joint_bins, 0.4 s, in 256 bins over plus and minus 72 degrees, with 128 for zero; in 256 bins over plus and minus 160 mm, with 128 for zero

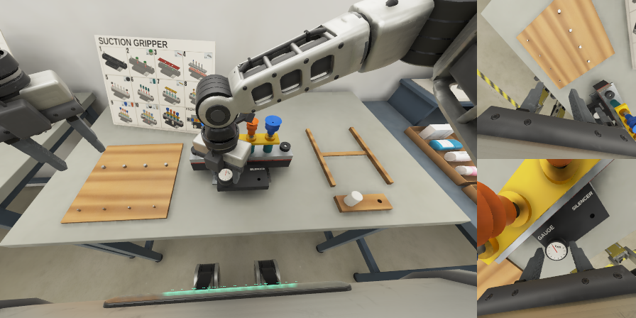R joints 106 10 -110 109 99 -69 124, 338 17 77, 2 0 -100, -47 -88 -1, 50. L joints 122 73 -102 130 109 -98 97, 313 272 204, 0 0 -100, 64 -77 0, 51. Torso joints 385. Base. Head -3 52. Camera 115 -4 423, 61 -3 -79, -5 -100 0

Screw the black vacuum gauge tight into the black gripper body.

125 129 131 128 126 125 44 116 128 128 128 128 128 128 128 118 128 128 128 128 128 128
